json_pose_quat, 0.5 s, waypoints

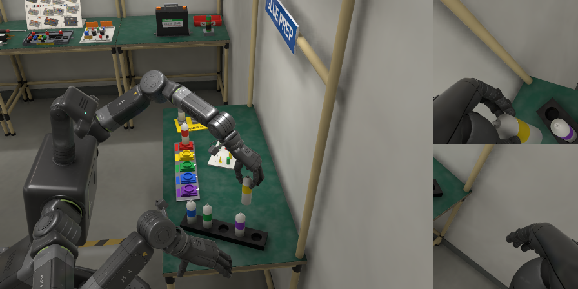R 450 -368 1022, 0 0 -100, 100 9 0, 96, tips 15 -12 123, 21 106 124, 4 106 125, -13 107 122, -28 104 102. L 629 -7 983, 1 1 -100, -85 52 0, 26, tips 15 -25 124, 25 -64 125, 6 -68 125, -10 -41 57, -22 -41 52. Base. Camera 418 -1005 1898, 8 80 -60, 99 -11 0
{"right": {"position": [0.450, -0.368, 1.022], "rotation": [0.000, 0.674, 0.739, 0.000], "gripper": 0.096, "thumb": [0.015, -0.012, 0.123], "index": [0.021, 0.106, 0.124], "middle": [0.004, 0.106, 0.125], "ring": [-0.013, 0.107, 0.122], "little": [-0.028, 0.104, 0.102]}, "left": {"position": [0.629, -0.007, 0.983], "rotation": [0.004, -0.489, 0.872, 0.001], "gripper": 0.026, "thumb": [0.015, -0.025, 0.124], "index": [0.025, -0.064, 0.125], "middle": [0.006, -0.068, 0.125], "ring": [-0.010, -0.041, 0.057], "little": [-0.022, -0.041, 0.052]}, "base": [0.000, 0.000, 0.000]}

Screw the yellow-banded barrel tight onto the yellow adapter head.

{"right": {"position": [0.451, -0.368, 1.022], "rotation": [0.002, 0.677, 0.736, -0.001]}, "left": {"position": [0.571, 0.126, 1.008], "rotation": [0.001, -0.742, 0.670, 0.001], "gripper": 0.011, "thumb": [0.017, -0.048, 0.118], "index": [0.023, -0.052, 0.122], "middle": [0.006, -0.057, 0.121], "ring": [-0.011, -0.043, 0.055], "little": [-0.021, -0.041, 0.051]}, "base": [0.000, 0.001, 0.000]}
